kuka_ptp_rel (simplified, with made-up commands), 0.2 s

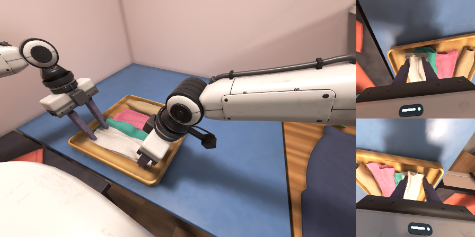R joints 112 -13 -106 90 111 -42 -1, 308 253 31, -3 47 -88, -99 -12 -3, 51. L joints 72 109 -69 119 105 -84 -73, 290 459 29, 7 -17 -98, 99 12 5, 42. Torso joints 202. Base. Head 32 42. Camera 141 44 398, 63 39 -67, 53 -85 0

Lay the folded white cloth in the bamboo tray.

R: PTP_REL {A1 0.28, A2 0.60, A3 1.42, A4 -0.42, A5 1.09, A6 -1.82, A7 -0.94}
L: PTP_REL {A1 0.30, A2 -0.50, A3 1.62, A4 -1.01, A5 1.05, A6 -2.35, A7 0.03}
